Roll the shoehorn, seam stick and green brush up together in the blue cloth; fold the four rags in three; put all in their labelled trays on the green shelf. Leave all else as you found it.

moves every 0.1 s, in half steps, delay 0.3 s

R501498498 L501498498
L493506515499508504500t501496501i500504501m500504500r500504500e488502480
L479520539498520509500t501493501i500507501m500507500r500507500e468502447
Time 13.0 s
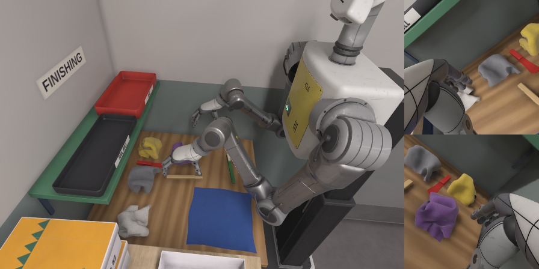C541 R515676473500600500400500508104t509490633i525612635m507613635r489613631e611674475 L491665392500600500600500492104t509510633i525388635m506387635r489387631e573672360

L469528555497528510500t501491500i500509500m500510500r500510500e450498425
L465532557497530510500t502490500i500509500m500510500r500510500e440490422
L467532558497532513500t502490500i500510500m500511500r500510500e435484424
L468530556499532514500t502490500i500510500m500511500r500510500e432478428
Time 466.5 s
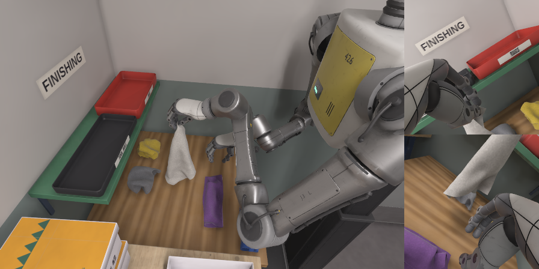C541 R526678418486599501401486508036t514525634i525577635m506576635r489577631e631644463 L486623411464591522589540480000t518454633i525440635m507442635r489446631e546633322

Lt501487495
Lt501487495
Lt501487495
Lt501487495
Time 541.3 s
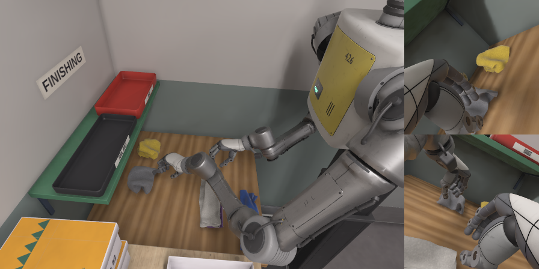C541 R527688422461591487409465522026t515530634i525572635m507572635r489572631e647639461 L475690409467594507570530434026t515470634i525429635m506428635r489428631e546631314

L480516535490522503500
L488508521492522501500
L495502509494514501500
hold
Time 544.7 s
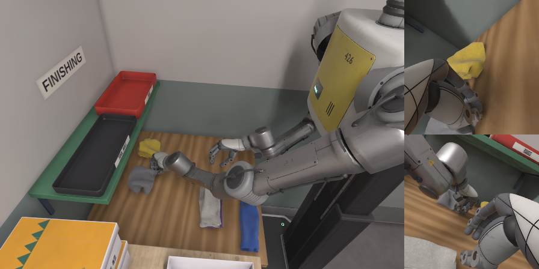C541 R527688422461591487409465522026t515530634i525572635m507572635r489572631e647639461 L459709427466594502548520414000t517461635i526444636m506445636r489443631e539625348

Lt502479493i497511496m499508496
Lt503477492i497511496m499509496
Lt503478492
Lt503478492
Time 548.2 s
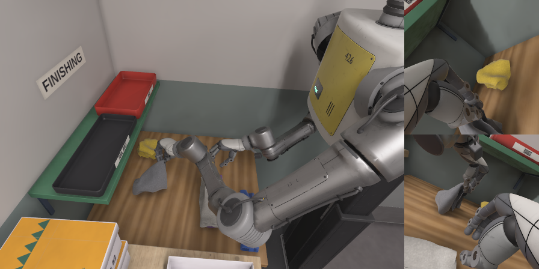C541 R527688422461591487409465522026t515530634i525572635m507572635r489572631e647639461 L469680421465594506561527426000t517459635i526447635m507446637r489449631e533622319

L522440479510486500500t502478492
L520442478509486502500t502478492
L520446475510486500500t502478492e510502477
L517446475510486497500t502478492
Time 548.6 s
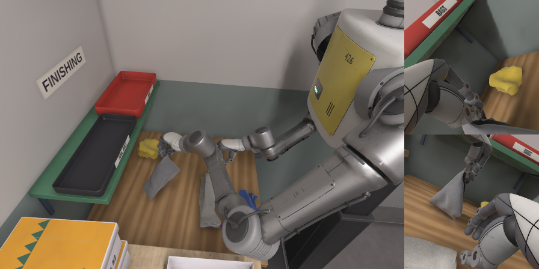C541 R527688422461591487409465522026t515530634i525572635m507572635r489572631e647639461 L473669417464593509567532433000t517459635i526447635m507446637r489449631e535623312

L515444471510486497500t502478492
L516444467510486497500t502478492
L519442466510486497500t502479493
L517440462510484497500t502479493e507498478
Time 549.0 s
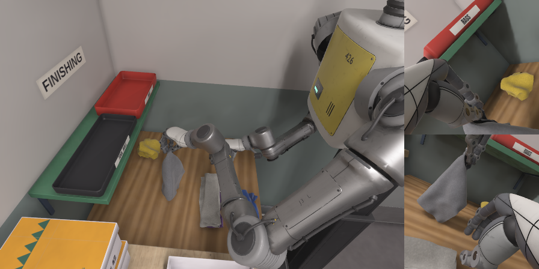C541 R527688422461591487409465522026t515530634i525572635m507572635r489572631e647639461 L477655412464592512574537444000t517459635i526447635m507446637r489449631e538624307

L517442462510484497500t502478492
L514444463510486497500t503478492
L514448466510486497500t503478492
L513452467508484496500t503478492
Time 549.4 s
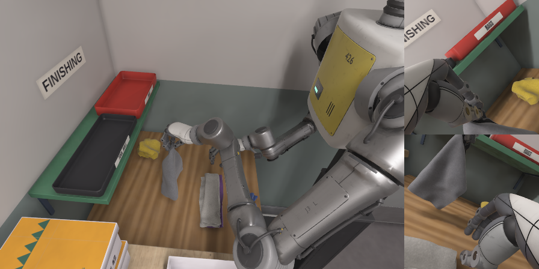C541 R527688422461591487409465522026t515530634i525572635m507572635r489572631e647639461 L480643404464592516580539455000t517459635i526447635m507446637r489449631e541624302

L511458470508484496500t503478492
L510464475510486497500t503478492e505502494
L508472481510486497500t503478492
L507482485510484497500t503478492
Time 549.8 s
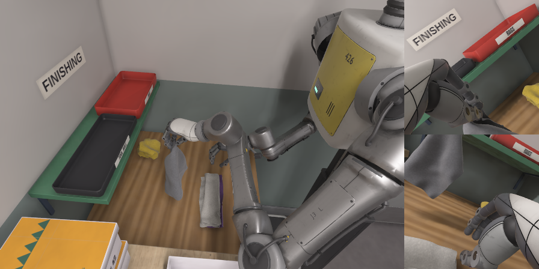C541 R527688422461591487409465522026t515530634i525572635m507572635r489572631e647639461 L483633397465592519586540467000t517459636i526447635m507446637r489449631e543625298

L505490491507488498500t503478492
L502494497t503478492
Lt503478492
Lt503478492
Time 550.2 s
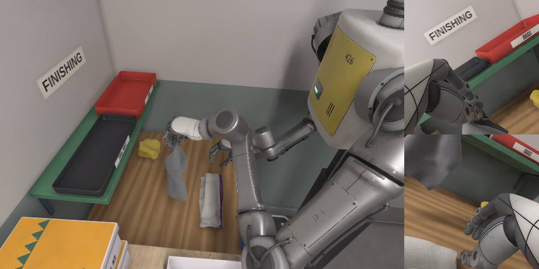C541 R527688422461591487409465522026t515530634i525572635m507572635r489572631e647639462 L484628393465591522589540477000t517459636i526447635m507446637r489449631e545626298

Lt503478492
Lt503478492
Lt503478492
Lt503478492
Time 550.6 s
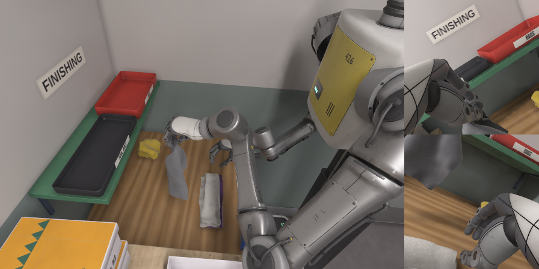C541 R527688422461591487409465522026t515530634i525572635m507572635r489572631e647639462 L484628393464591522590540480000t517459636i526447635m507446637r489449631e546627298

Lt503478492
Lt503478492
Lt503478492
Lt503478492
Lt503478492
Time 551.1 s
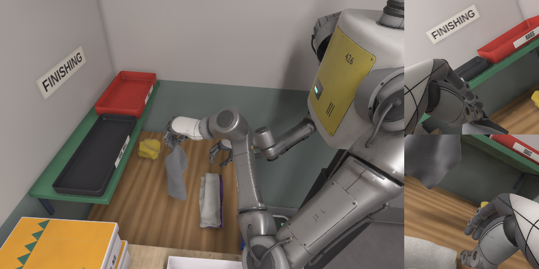C541 R527688422461591487409465522026t515530634i525572635m507572635r489572631e647639462 L484628393464591522590540480000t517459636i526447635m507446637r489449631e546627298

L503500502t503478492
Lt503478492
Lt503478492
L503498500t503478492
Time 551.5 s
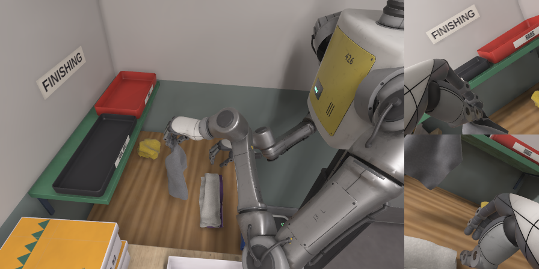C541 R527688422461591487409465522026t515530634i525572635m507572635r489572631e647639462 L484628393464591522590540480000t517459636i526447635m507446637r489449631e546627298

Lt503478492
Lt503478492
Lt503478492
Lt503478492
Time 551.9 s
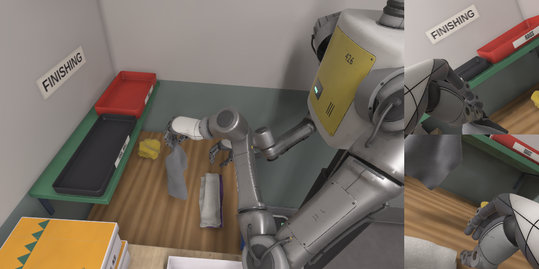C541 R527688422461591487409465522026t515530634i525572635m507572635r489572631e647639462 L484628393464591522590540480000t517459636i526447635m507446637r489449631e546627299

Lt503478492
R500494497498500499500 L502498497t503478492
R490478490492498497500 L501498488t503478492
R479462481487498497500 L500498480t503478492
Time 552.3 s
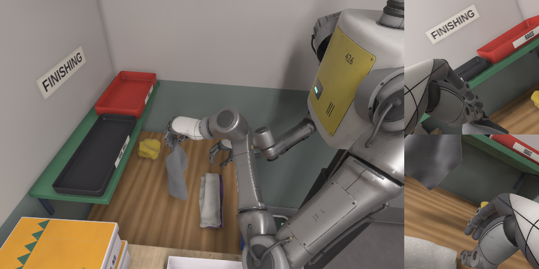C541 R527688422461591487409465522026t515530634i525572635m507572635r489572631e647639462 L484628393464591522590540480000t517459636i526447635m507446637r489449631e546627299

R473456476485498496500 L500498477t503478492
R471454475484498495500 L500498477t503478492
R470454476484496495500 L501498476t503478492
R469456478484496495500e450510519 L501498476t503478492
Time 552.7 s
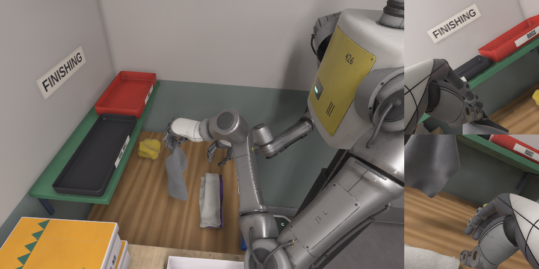C541 R524683419463591481408468524026t515530634i525572635m507572635r489572631e644640463 L484628391464591522590540480000t517459636i526447635m507446637r489449631e546627297

R469456478484498495500e448510518 L501498476t503478492
R471456479484498495500 L500498477t503478492
R471458479484498495500 L500500477t503478492e505490474
R468460480484496495500 L500500477t503478492e505490474
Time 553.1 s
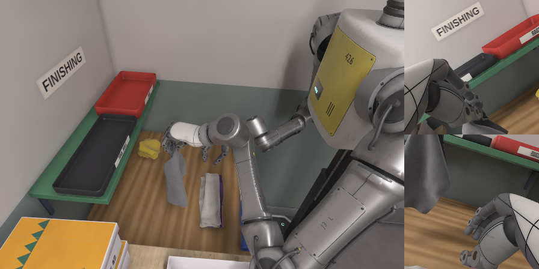C541 R517674414467589469407474525026t515530634i525572635m507572635r489572631e635643466 L484628386464591522589540480000t517459636i526447635m507446637r489449631e548626292

R463458479484496498500 L501498476t503478492e507492475
R459456478482498496500 L500498474t503478492e509492476
R455454477484498495500 L500498477t503478492e509492476
R452452477484498495500 L500498477t503478492e507492478
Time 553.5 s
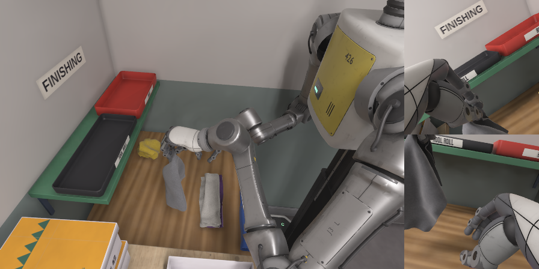C541 R510665409471586458405481525026t515530634i525572635m507572635r489572631e625644468 L483628381464591522589540480000t517459636i526447635m507446637r489449631e550624287

R450452476484496495500 L500498477t503478492e510492477
R450452476484496495500 L500498477t503478492e510492477
R451456479485498496500 L500498477t503478492e510490477
R456460481484498498500 L500498477t503478492e510492477
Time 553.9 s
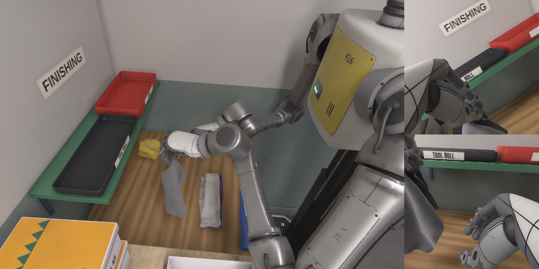C541 R501656403475581447404488526026t515530634i525572635m507572635r489572631e611646468 L483628376464591522589540480000t517459636i526447635m507446637r489449631e552623282

R461464485482498496500 L501498476t503478492e510490477
R469470488484498495500 L503498480t503478492e509490479
R476480491484498495500 L503498490t503478492e504494488
R485486496485498496500 L502498497t503478492e501498496
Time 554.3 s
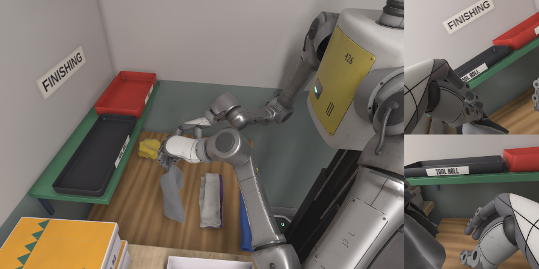C541 R491647398479575438403494525026t515530634i525572635m507572635r489572631e597645466 L482628371464591522590540480000t517459636i526447635m507446637r489449631e554621277

R496494499491498498500 Lt503478492e497500500
Lt503478492
Lt503478492
Lt503478492
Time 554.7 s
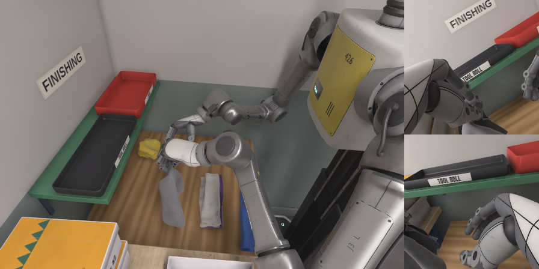C541 R486643396483570430403500524026t515530634i525572635m507572635r489572631e591644466 L482628368464591522589540480000t517459636i526447635m507446637r489449631e556620275

R502498501 Lt503478492
Lt503478492
Lt503478492
Lt503478492
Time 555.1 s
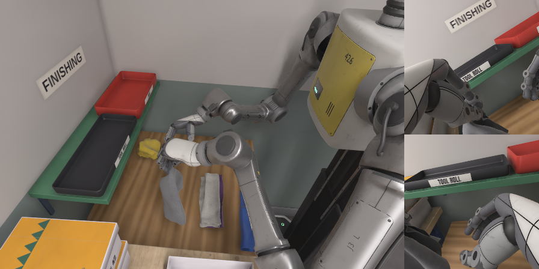C541 R486643396483569429403500523026t515530634i525572635m507572635r489572631e590644467 L483628368464591522590540480000t517459636i526447635m507446637r489449631e556620275

Lt503478492
Lt503478492
Lt503478492
Lt503478492
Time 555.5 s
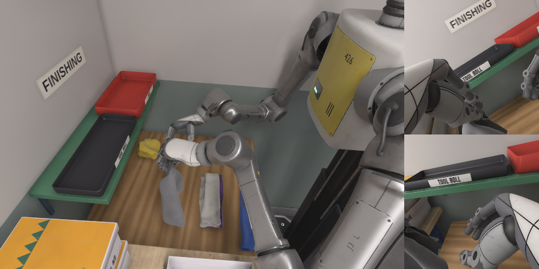C541 R486643396483569429403500523026t515530634i525572635m507572635r489572631e590644467 L482628368464591522590540480000t517459636i526447635m507446637r489449631e556620275

Lt503478492
Lt503478492
Lt503478492
Lt503478492
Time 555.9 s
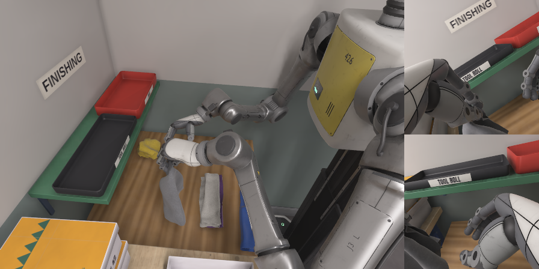C541 R486643396483569429403500523026t515530634i525572635m507572635r489572631e590644467 L482628368464591522590540480000t517459636i526447635m507446637r489449631e556620275

Lt503478492
Lt503478492
Lt503478492
Lt503478492
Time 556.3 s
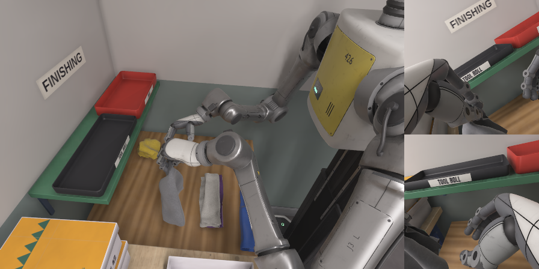C541 R486643396483569429403500523026t515530634i525572635m507572635r489572631e590644467 L482628368464591522590540480000t517459636i526447635m507446637r489449631e556620275

Lt503478492
Lt503478492
Lt503478492
Lt503478492
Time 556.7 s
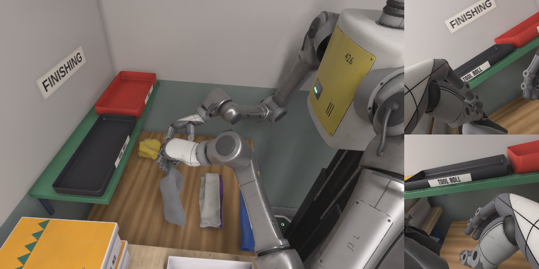C541 R486643396483569429403500523026t515530634i525572635m507572635r489572631e590644467 L482628368464591522590540480000t517459636i526447635m507446637r489449631e556620275

Lt503478492
Lt503478492
Lt503478492
Lt503478492
